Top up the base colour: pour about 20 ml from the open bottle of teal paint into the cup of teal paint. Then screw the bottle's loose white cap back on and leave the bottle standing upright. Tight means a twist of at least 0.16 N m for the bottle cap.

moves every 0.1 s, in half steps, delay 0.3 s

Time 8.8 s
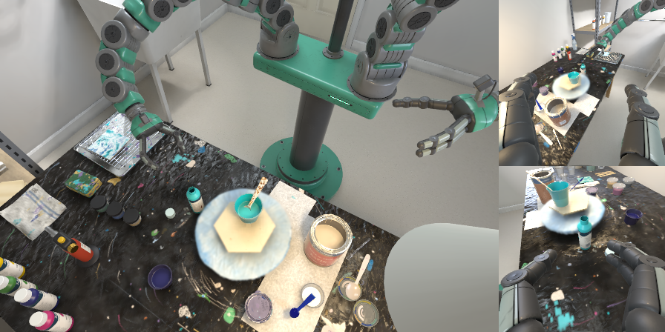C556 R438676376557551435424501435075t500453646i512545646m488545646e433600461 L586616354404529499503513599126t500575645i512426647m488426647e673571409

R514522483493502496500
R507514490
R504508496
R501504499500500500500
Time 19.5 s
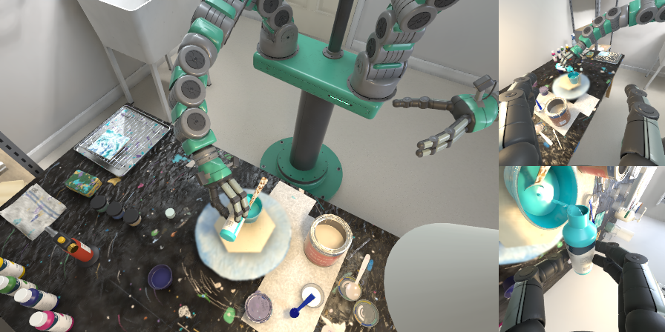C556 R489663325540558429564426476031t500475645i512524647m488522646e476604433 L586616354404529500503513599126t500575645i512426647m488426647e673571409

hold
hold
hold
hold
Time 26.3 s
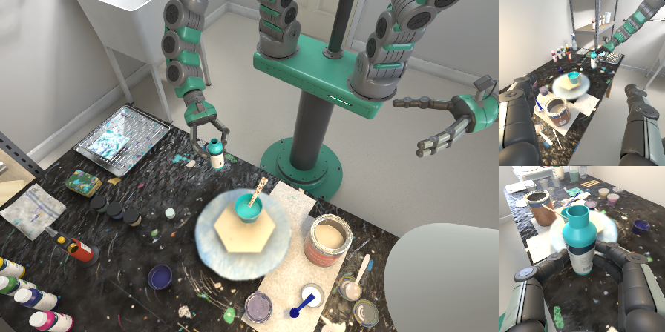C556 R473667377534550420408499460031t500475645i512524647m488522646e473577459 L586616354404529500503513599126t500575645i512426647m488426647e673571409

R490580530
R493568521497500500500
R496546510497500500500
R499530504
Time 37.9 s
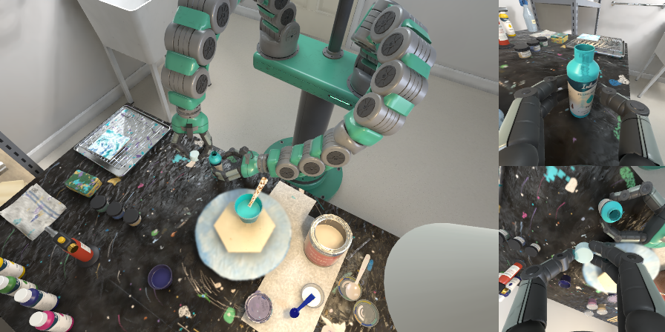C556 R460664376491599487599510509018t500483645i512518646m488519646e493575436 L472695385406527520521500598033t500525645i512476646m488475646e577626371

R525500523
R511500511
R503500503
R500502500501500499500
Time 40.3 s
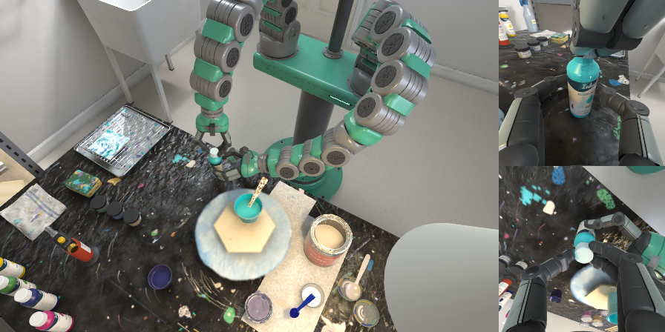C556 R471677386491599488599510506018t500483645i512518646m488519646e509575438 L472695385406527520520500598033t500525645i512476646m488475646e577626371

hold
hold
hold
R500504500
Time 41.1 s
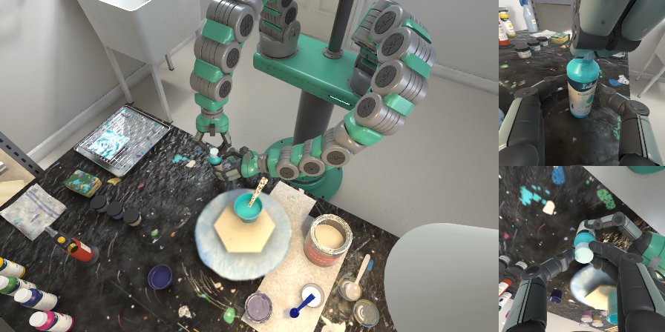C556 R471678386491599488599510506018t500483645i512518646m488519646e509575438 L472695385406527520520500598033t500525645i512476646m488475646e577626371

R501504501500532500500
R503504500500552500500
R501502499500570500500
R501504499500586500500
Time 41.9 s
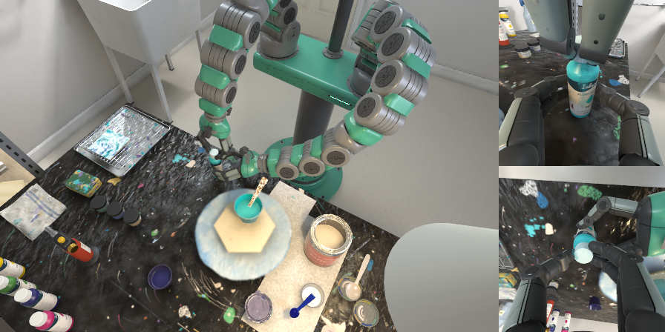C556 R471678386485599495585510448018t500482645i512517646m488519646e512579436 L472695385406527520520500598033t500525645i512476646m488475646e577626371

R501504496500604500500
R503504497500606500500
R500504497500608500500
R499504499500610500500
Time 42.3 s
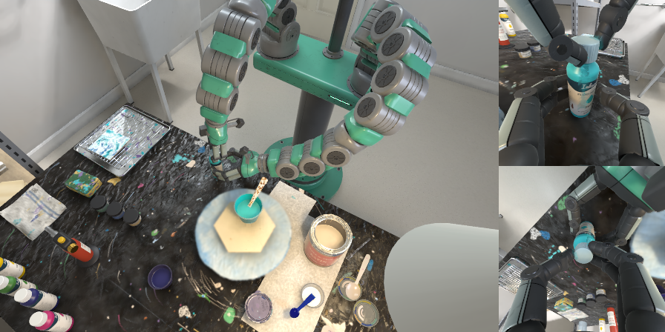C556 R472678386486599506528510405018t500482645i512517646m488519646e508582433 L472695385406527520520500598033t500525645i512476646m488475646e577626371

R499502496500610500500
R500504497500610500500
R497504497499610499500
R497504497499610499500
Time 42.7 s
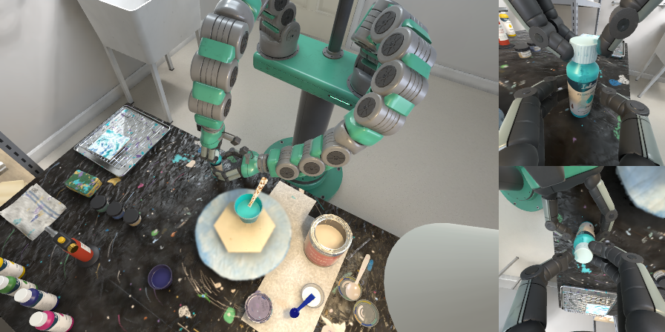C556 R472678386494599514452509413018t500482645i512517646m488519646e499584430 L472695385406527520520500598033t500525645i512476646m488475646e577626371

R497504497501610499500
R499502499501610499500
R497502500500610500500
R497504500500610500500
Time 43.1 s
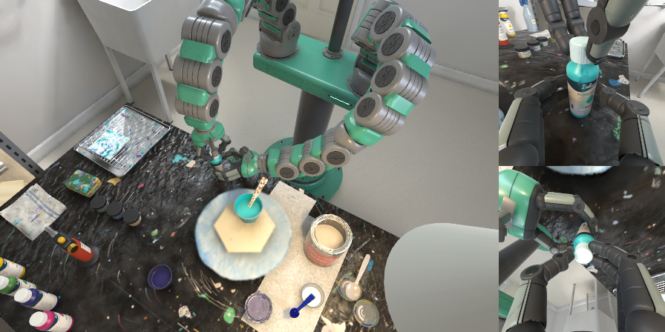C556 R472679385506599514404510474019t500482645i512517646m488519646e491584428 L472695385406527520520500598033t500525645i512476646m488475646e577626371

R497502500500610500500
R497502500500610500500
R499502501500610500500
R500504503500610500500
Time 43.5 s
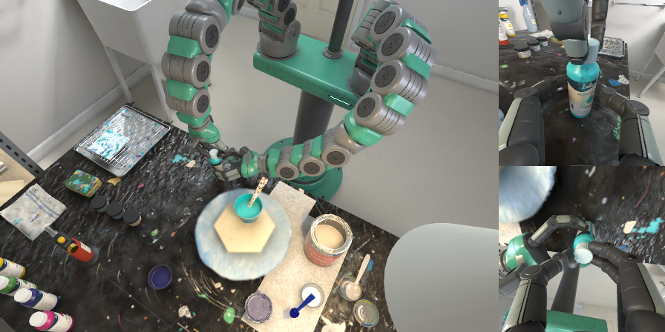C556 R471679385515599506414510551019t500482645i512517646m488519646e486581431 L472695386406527520521500598033t500525645i512476646m488475646e577626371

R500502503499610501500
R500502503499600501500
R501502501500582500500
R500502500500562500500
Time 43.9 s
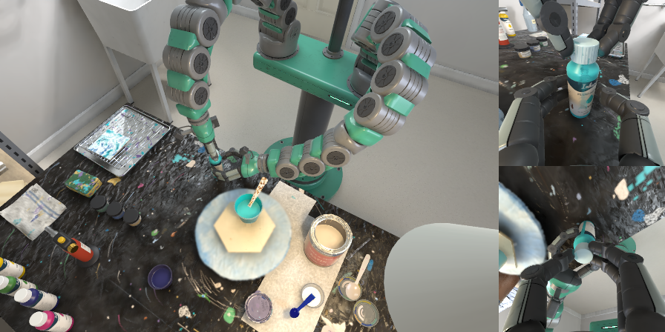C556 R471679385514599493477510597019t500482645i512517646m488519646e487577435 L472695385406527520521500598033t500525645i512476646m488475646e577626371

R501502501500542500500
R500502500500524500500
hold
hold
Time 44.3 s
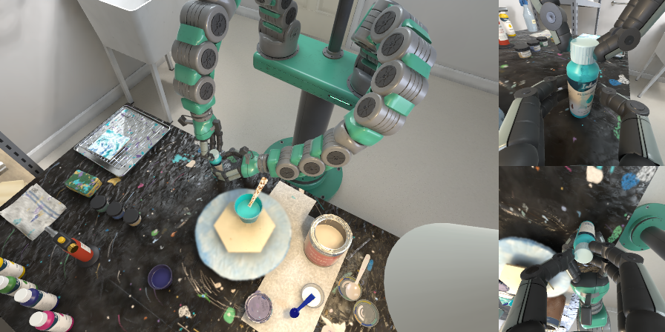C556 R470679385508599487531510594019t500482645i512517646m488519646e493575438 L472695385406527520521500598033t500525645i512476646m488475646e577626371

R501502499499500501500
hold
hold
hold
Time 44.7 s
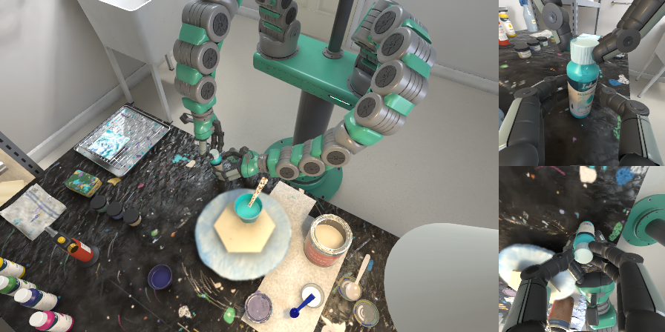C556 R470679385507599487538509592018t500482645i512517646m488519646e494574438 L472695385406527520520500598033t500525645i512476646m488475646e577626371

R500500500500500500500
hold
hold
hold
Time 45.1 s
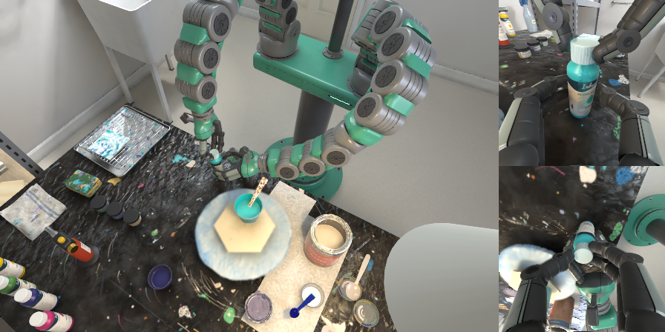C556 R470679386507599487539510592018t500482645i512517646m488519646e495574438 L472695385406527520521500598033t500525645i512476646m488475646e577626371

R500500500500500500500
hold
hold
hold
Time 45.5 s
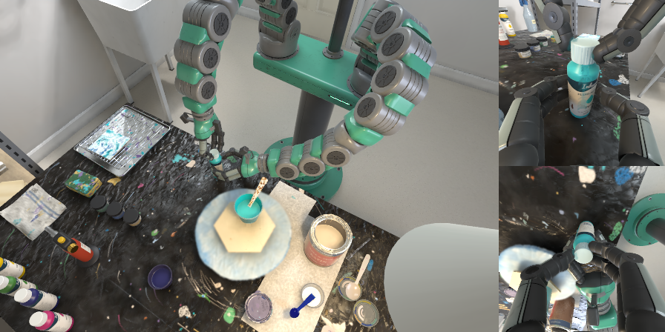C556 R470679386507599487540509591018t500482645i512517646m488519646e495574438 L472695386406527520521500598033t500525645i512476646m488475646e577626371

Rt500512496i500491497m500491497 Lt500479492i500516495m500516495
Rt500503499i500497499m500497499 Lt500475490i500519494m500519494
Rt500499500i500501500m500501500 Lm500520494
Rt500499500i500502500m500502500 Lt500474489i500519493
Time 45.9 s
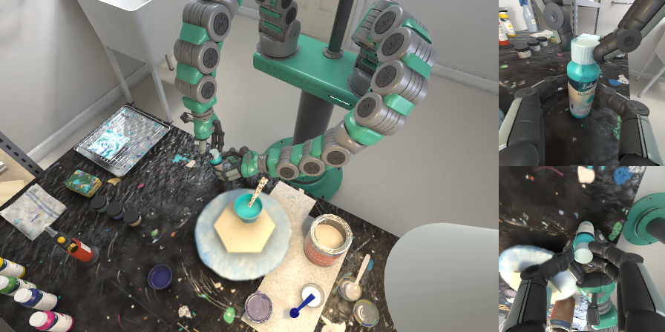C556 R470679386507599487540509591018t500482645i512517646m488519646e495574438 L472695386406527520521500598033t500525645i512476646m488475646e577626371

Rt500499500i500502500m500502500
Rt500498500i500503500m500503500
Rt500494499i500507500m500506500
Rt500493499i500507500
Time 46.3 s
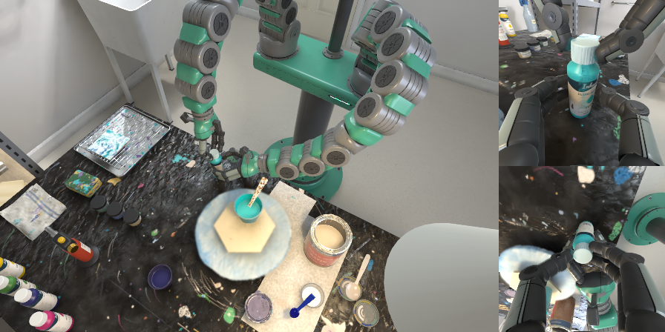C556 R470679386507599487540509591022t500479646i512518646m488520646e495574438 L472695385406527520520500598032t500525645i512476646m488475646e577626371

Rt500495500i500505501
hold
R500500500500494500500
R501500499501472501500
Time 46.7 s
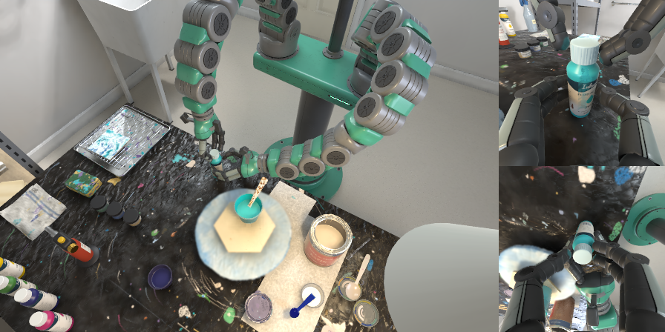C556 R470679386507599487540509591034t500474645i512524646m488525646e495574438 L472695385406527520520500598032t500525645i512476646m488475646e577626371

R503500494503446503500
R503500494504418504500
R503502500506396506500
R503502500504388507500
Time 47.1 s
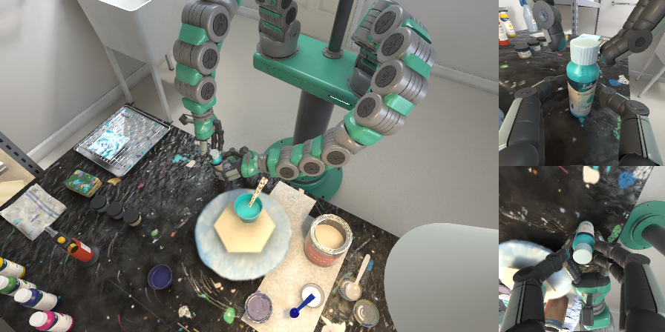C556 R471679385508599488527509596036t500472645i512526647m488526646e494574438 L472695385406527520520500598032t500525645i512476646m488475646e577626371

R503502500503386509500
R501502501501386510500
R501500501498386510500
R503500500497386508500
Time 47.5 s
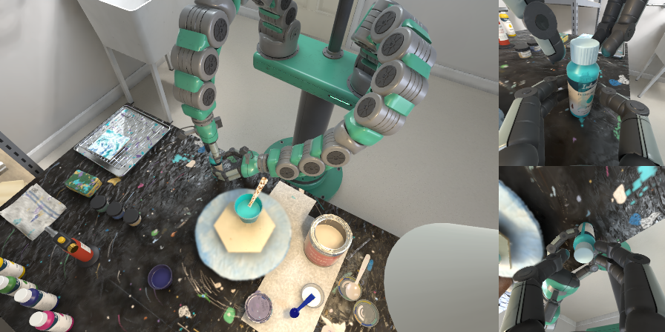C556 R471679385508600498454505589036t500472645i512526647m488526646e492577434 L472695385406527520520500598032t500525645i512476646m488475646e577626371

R501500501496386507500
R500500503497386503500
R503500503499386501500
R501502501500386500500
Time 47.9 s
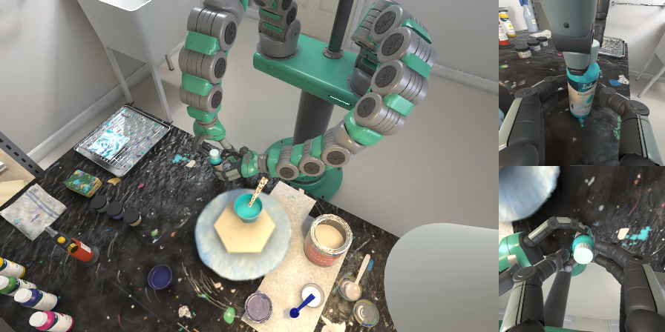C556 R471679385502600501406502535036t500472645i512526647m488526646e496577433 L472695385406527520520500598032t500525645i512476646m488475646e577626371

R499500501500386500500
R497500500500386500500
R497500500500384500500
R500500500500384500500
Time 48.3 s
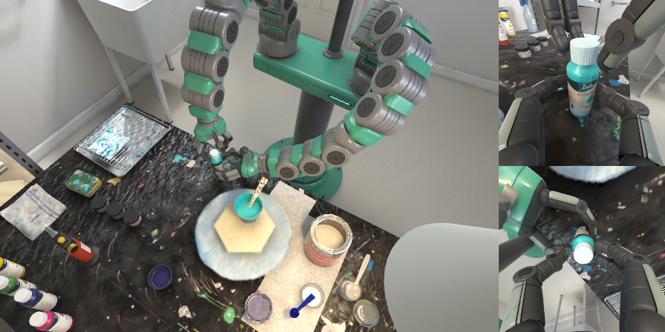C556 R472679386500600500416500445036t500472645i512526647m488526646e496575433 L472695385406527520520500598032t500525645i512476646m488475646e577626371

R499500501500392500500t500503500i500497500m500498501
R497500500500412500500t500505500i500495500m500496501
R499500499500436500500t500505500i500495500
R500500500500466500500t500505500i500495500m500495500
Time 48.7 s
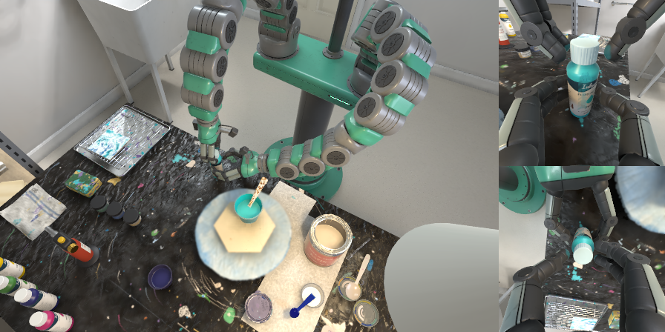C556 R471679386500600500485500401036t500473645i512526647m488526646e494574433 L472695385406527520520500598032t500525645i512476646m488475646e577626371

Rt500505500i500495500m500494500
Rt500505500i500495500m500494500
Rt500505500i500495500m500494500
R500500500500504500500t500502499i500499499m500498499
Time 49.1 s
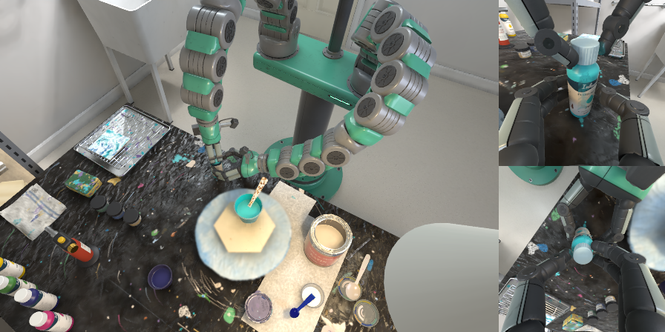C556 R471679386500600500524500403026t500478645i512520647m488522647e493574433 L472695385406527520520500598032t500525645i512476646m488475646e577626371

R500500500500518500500t500511496i500492497m500491497
R500502500500534500500t500520491i500485494m500484494
R500500500500554500500t500525488i500480492m500480492
R501500499500572500500m500481492
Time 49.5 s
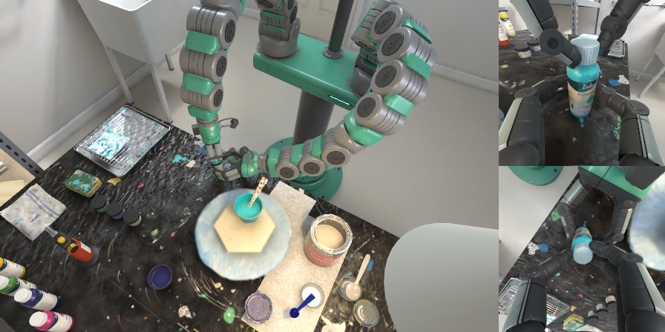C556 R471679386500600500523500403021t500480646i512518647m488519647e493574433 L472695385406527520520500598032t500525645i512476646m488475646e577626371

R501500499500588500500t500524488i500480492m500481492
R503500500500598500500
R501500499500604500500
R501500499500606500500
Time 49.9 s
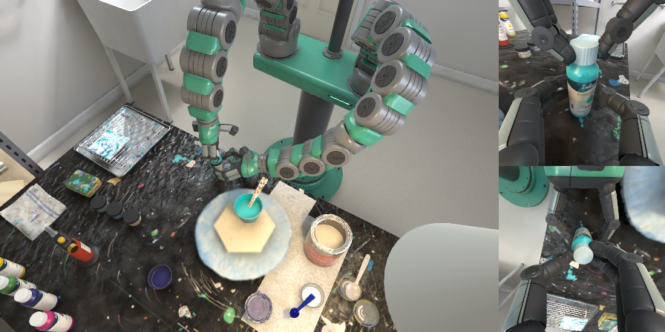C556 R471680386500600500478500402018t500482645i512517646m488517646e494575433 L472695385406527520520500598032t500525645i512476646m488475646e577626371

R501500499500606500500
R501500499500604500500
R499500499500604500500
R501500499500600500500
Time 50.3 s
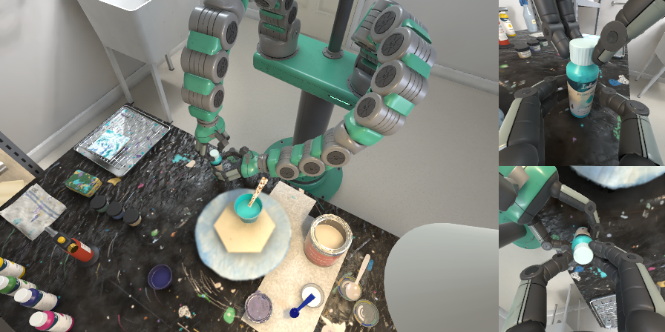C556 R471680386500600500417500444018t500482645i512517646m488517646e495575433 L472695385406527520521500598032t500525645i512476646m488475646e577626371

R501500499500582500500
R501500499500562500500
R499498499500554500500
R499498499501554499500
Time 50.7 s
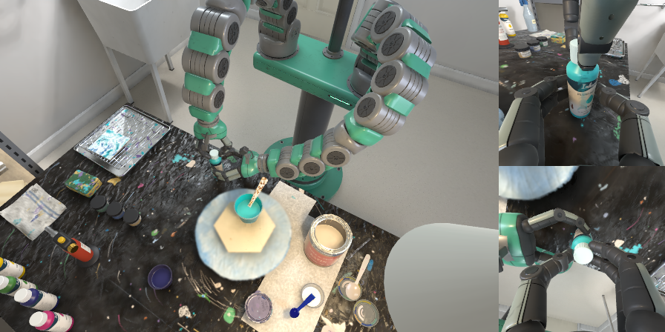C556 R472680386500600500401500514018t500482645i512517646m488517646e497576433 L472695385406527520520500598032t500525645i512476646m488475646e577626371

R500500500500552497500
R500500500499552499500
R500500500500552500500 Lt500476491i500521493
R500500500500552500500
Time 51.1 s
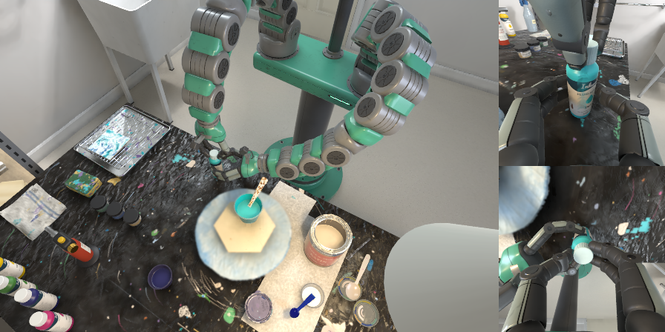C556 R471680385500600500415500552018t500482645i512517646m488517646e497577433 L472695385406527520521500598032t500524645i512476646m488475646e577626371

R500500500500552500500
R500500500500550500500 L500500500500498500500
R500500500500536500500
R500500500500520500500
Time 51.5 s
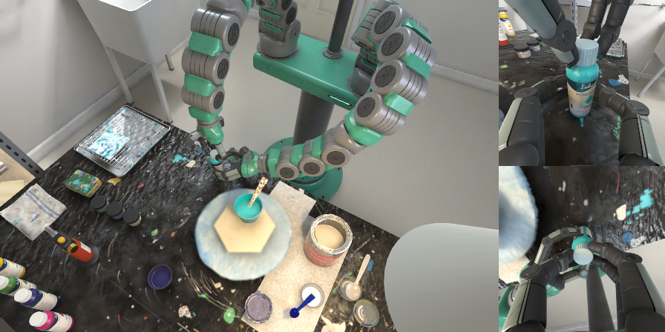C556 R471680385500600500436500577017t500482645i512516646m488518646e497577433 L472695386406528520521500598032t500524645i512476646m488474647e577626371

R501500501499514499500
R501500501499512499500
R500500500500498500500 L500500500500500500500
hold
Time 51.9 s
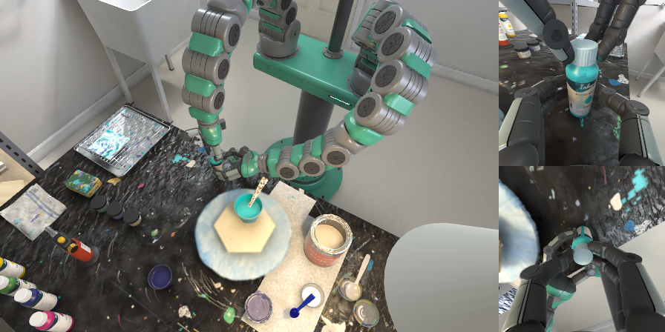C556 R471680385499600500459500591017t500482645i512516646m488518646e498578432 L472695386406528520521500598032t500524645i512475647m488474647e577626371

hold
hold
hold
hold
